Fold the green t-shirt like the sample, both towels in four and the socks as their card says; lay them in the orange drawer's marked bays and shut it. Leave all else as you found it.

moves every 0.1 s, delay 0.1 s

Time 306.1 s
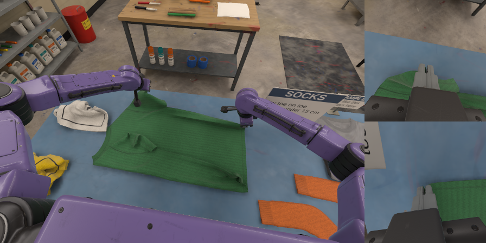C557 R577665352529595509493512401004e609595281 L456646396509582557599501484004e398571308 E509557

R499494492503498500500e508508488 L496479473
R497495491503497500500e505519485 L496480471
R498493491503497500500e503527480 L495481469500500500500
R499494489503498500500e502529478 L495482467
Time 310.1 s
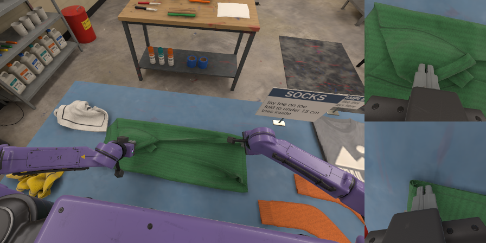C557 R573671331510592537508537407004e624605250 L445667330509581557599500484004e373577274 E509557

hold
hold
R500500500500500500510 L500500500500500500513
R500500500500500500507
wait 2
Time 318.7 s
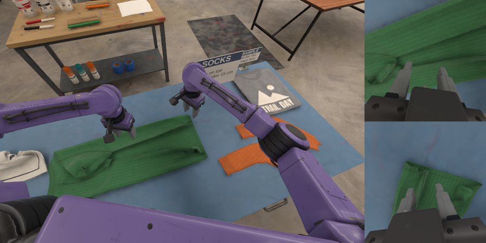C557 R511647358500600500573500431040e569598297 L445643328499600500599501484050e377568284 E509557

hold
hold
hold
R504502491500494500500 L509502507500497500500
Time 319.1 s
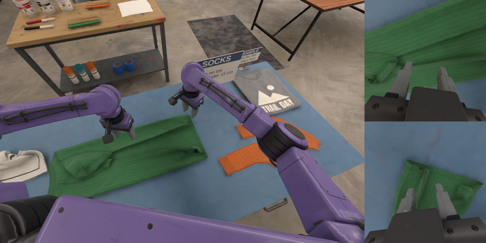C557 R510647359500600500573500431040e568597298 L445643328499600500599501485050e377568283 E509557

R507505483500487500500 L517504514500495500497
R510507476500482500500 L523506519500493500500
R512508476500481500500e523513491 L525506521500492500500
R512507475500482500500e522515489 L525506521500492500500
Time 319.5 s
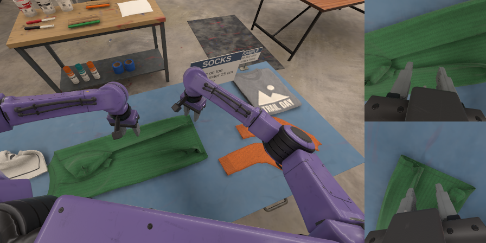C557 R512649353500600500582500443040e573599297 L450645332499600500600501491047e381567289 E509557

R510507474499482500500 L524506521501492500500
R510507474499481500500 L523506520501492500500
R510508475499481500500 L523506520501492499497
R511508475500481500500 L524506521500492499500
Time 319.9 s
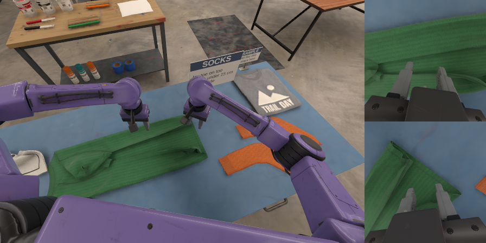C557 R516651344500600500593500463040e581604293 L459647340499600500600501501047e389565300 E509557

R511507475500482500500e518510488 L525506521500492499500e524502521
R510507475500482500500e517510487 L525506521501492500500e525503520
R510507475499482499500e516510487 L524506520501492500500e525504518
R510507475500481499500e516508487 L523506520501492500500
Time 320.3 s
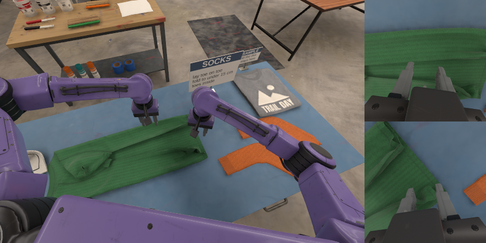C557 R519654335499600500599501485040e588607288 L467649347499600499599501511044e398565307 E509557

R510507476500482499500e516507487 L524506520500492500500
R508508480500484500500e513507488 L529509520500493500500
R506509485499487500500e509506490 L534513519501494500497
R505510489499489500500e506507492 L538515518501495499500
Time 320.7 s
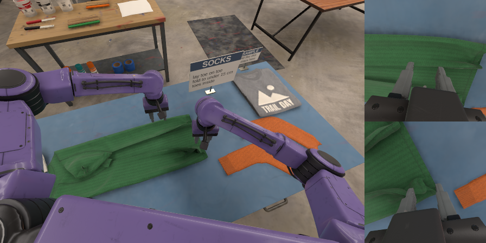C557 R523656328500600501600500506040e593610284 L476652354499600499598501520042e408566314 E509557

R505510490499490500500 L539516518501495499500
R504510490500491500500 L539516518501495499500
R504510489500491500500 L539515518501495500500
R504510490500491500500 L539515517501496500500e544516508
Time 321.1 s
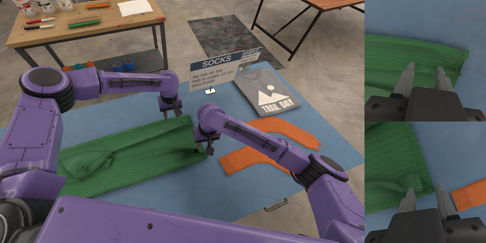C557 R524660324500600500598500518040e596612281 L490657360499600499597501526041e422570319 E509557

R505510490500490500500 L539515517501496500500e544519505
R504510490500490500500 L539516517501496500500
R504509491500490500500 L536515517501495500500
R503506493 L525511511
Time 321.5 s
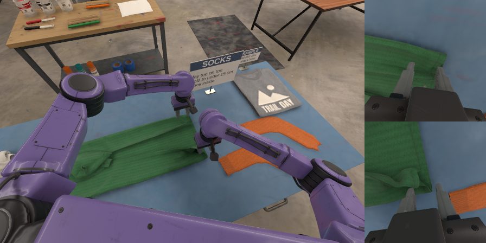C557 R525663320500600500596500530040e597614278 L503663366499600499595501531041e438576321 E509557

L513505506
hold
hold
R499500500 L499500500500500499500
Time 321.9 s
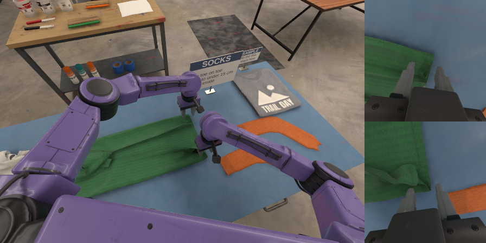C557 R526664319500600500594500533040e598614276 L508665369499600500594501533041e447579321 E509557

hold
L500500500
R500502500500500500503 L500502500500500500503
R498514498e495509495 L498512502
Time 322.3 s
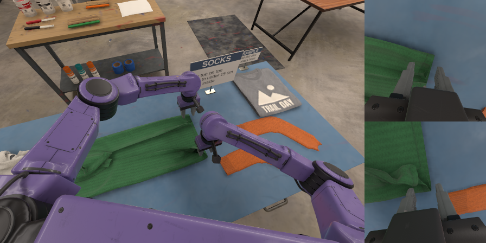C557 R526664319500600500594500533040e598614276 L508665369500600500594501533042e447579321 E509557

R496525497e493514492 L497522503
R496525497e493513492 L497523502
R498517498 L499516501
R500509499 L500509500
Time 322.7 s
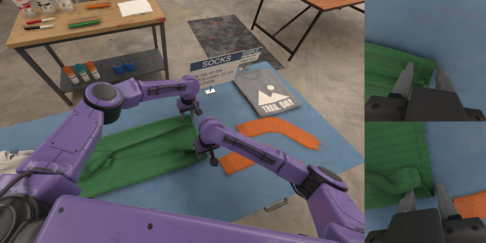C557 R525672318500600500594500533043e597618274 L508671369499600500594501534044e448583320 E509557

R500507499 L500507500
R500506500 L500507500
R500506500 L500507500
R500505500
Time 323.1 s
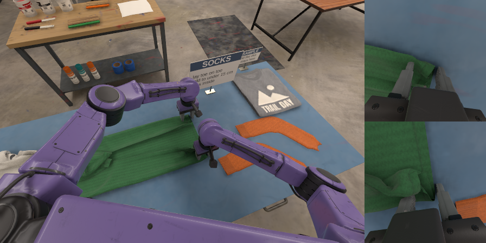C557 R525674318500600500594500533043e596619274 L508674370499600500594501534044e450585320 E509557

hold
hold
hold
R499504500498500502497 L499503500499500502495
R499504499498500505492 L498503499498500505490
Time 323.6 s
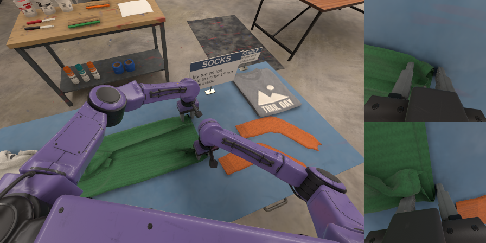C557 R525674319499600500594501533043e596619274 L508674370499600500594501534044e450585320 E509557

R499504499498500504500 L498503499
R499503499499500502494 L498503499499500503495
R498503499 L497503499
R497503499500500500495 L496503499500500500494
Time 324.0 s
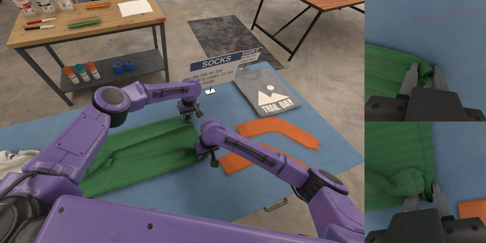C557 R524674318494600498594506533029e597619273 L507674369494600498594506533029e452585320 E509557

R497503499 L496503499
R497503499500500500494 L496503499499500500496
R497503499e495504499 L496503499
R497503499500500499496 L496503499500500500494
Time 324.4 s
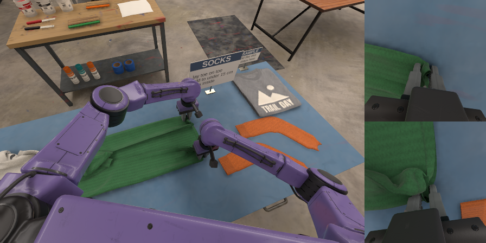C557 R523674318494600498594506533018e597619273 L506674369494600498594506533019e452585320 E509557

R496503499 L496503499
R497503499500500499493 L496503499500500500493
R496503499499500500493 L495503499499500500493
R496503499 L495503499
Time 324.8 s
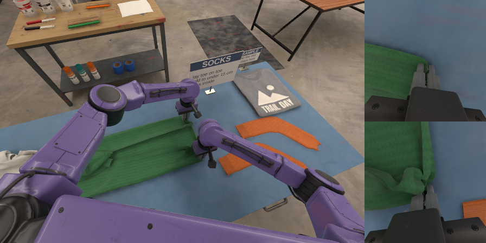C557 R522674318494600498594506533008e596620273 L505674369494600498594506534007e450585320 E509557

hold
hold
hold
hold
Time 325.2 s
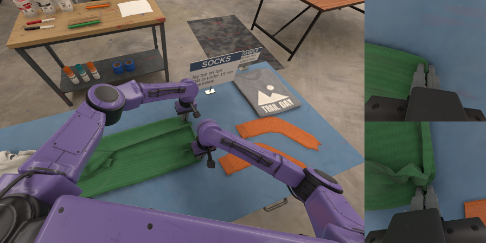C557 R521674317494600498594506533008e595620274 L504674368494600498594506534007e449584320 E509557

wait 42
R502497500 L501496501e499500500
R505491501 L503490502e499497500
R507485503 L505484503e499493500
R508481503 L506481503e499491500
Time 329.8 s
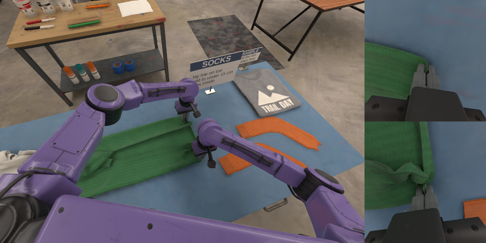C557 R522673317494600498594506533006e596619273 L504673368494600498594506533007e449584320 E509557

R511478504501500499500 L509478503501500499500
R513475504501500498500 L512476503
R515474505501500497500e510487505 L515473505501500498500
R515473505e509487505 L516473505501500498500
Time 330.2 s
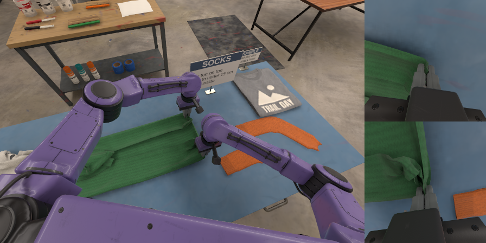C557 R525666318495600499594505533006e599616275 L507666369495600498594505534006e449580321 E509557

R515474506500500498500e509486505 L516473506501500497500
R515473506501500498500e509484506 L515474505
R515474505501500497500e509483506 L514474505501501497500
R514473505e509482506 L515473505
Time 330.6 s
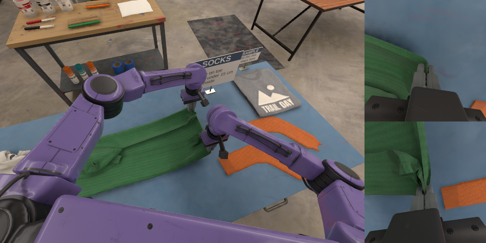C557 R531656320498600499594502533006e603611276 L512656371498600499594502534006e452576321 E509557

R512472504500500498500e508482506 L513471505
R511470504e508481506 L511470504
R509469503e507481506 L509469503
R508468503e507480506 L508468503
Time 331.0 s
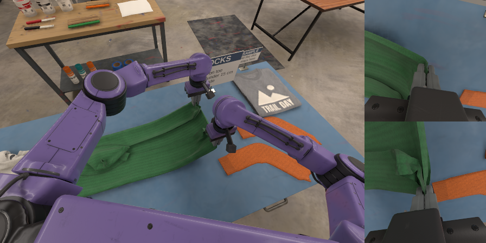C557 R535647322500600500594500533006e606605278 L517646373500600500594500533006e455573320 E509557

R508468503e507479506 L508468503
R508468503e507478506 L508468503
R508468503e507479505 L509468503
R508468503e506478505 L508468502
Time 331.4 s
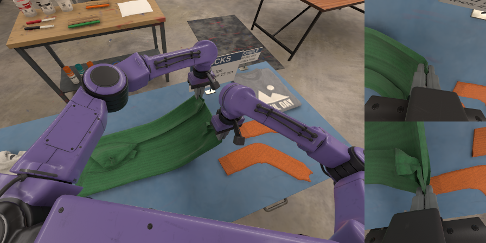C557 R538635323500600500594500533006e608597280 L520635374500600500594500533006e457568320 E509557

R506468502e505477505 L506468501
R503468501e503477506 L502468501
R500468500e500478507 L500468500
R499468500 L499468500
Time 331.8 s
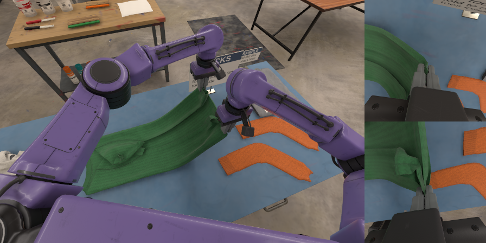C557 R540624324500600500594500533006e610589282 L522624374500600500594500533006e460563318 E509557

R499467500 L500468500
R500469500 L500470500
R500479499 L501479500
R500490499
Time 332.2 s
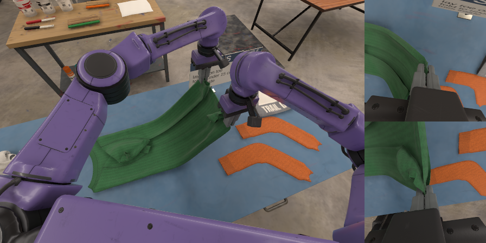C557 R540613324500600500594500533006e610581284 L522613375500600500594500533006e461558317 E509557

L500497500
hold
R500500501
hold
